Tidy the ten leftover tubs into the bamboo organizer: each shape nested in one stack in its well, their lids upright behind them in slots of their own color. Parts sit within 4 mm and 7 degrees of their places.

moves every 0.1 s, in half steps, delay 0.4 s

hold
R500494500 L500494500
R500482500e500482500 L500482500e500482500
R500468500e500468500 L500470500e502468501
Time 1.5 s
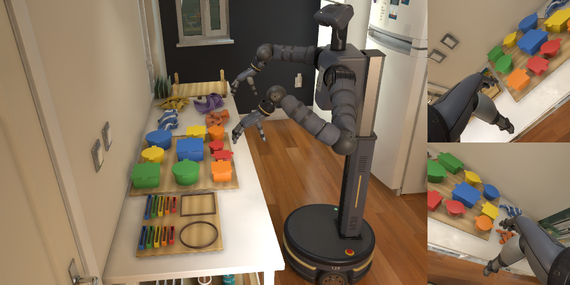C527 R531659699500600500401500511096t515488623i521606624m504606625r487607622l472604602e569623775 L527668583500600500599500489096t515512623i521394624m504394625r487393622l472396602e613661552

R502468501e500466500 L502468501e502466501
R502480501e500480500 L502480501e502480501
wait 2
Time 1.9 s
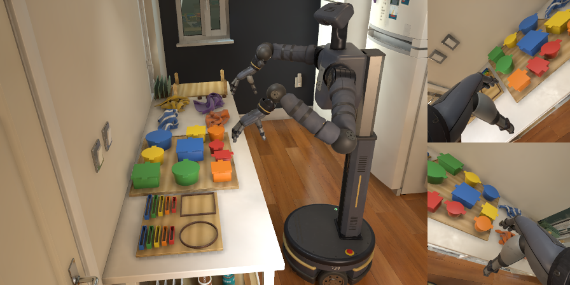C527 R531656699500600500401500511096t515488623i521606624m504606625r487607622l472604602e569622775 L527665583500600500599500489096t515512623i521394624m504394625r487393622l472396602e613660552

hold
hold
L502498501
B500500502
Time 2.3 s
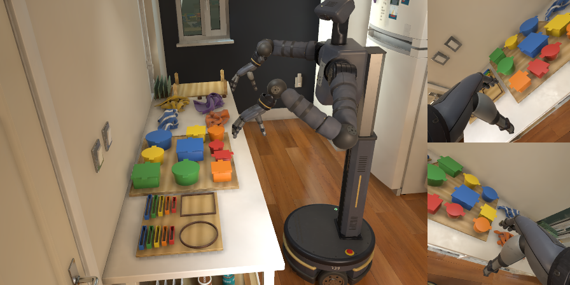C527 R531652699500600500401500511096t515488623i521606624m504606625r487607622l472604602e569617775 L527661583500600500599500489096t515512623i521394624m504394625r487393622l472396602e613655553

B501500507
B502500514
B502500522
L501500498 B503500529
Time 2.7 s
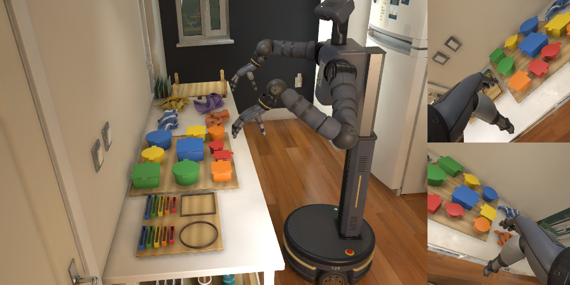C527 R531652699500600500401500511096t515488623i521606624m504606625r487607622l472604602e569617775 L527661583500600500599500489096t515512623i521394624m504394625r487393622l472396602e613655552

R501500496 B504500536
B504500542
L501500498 B504500548
B505500554
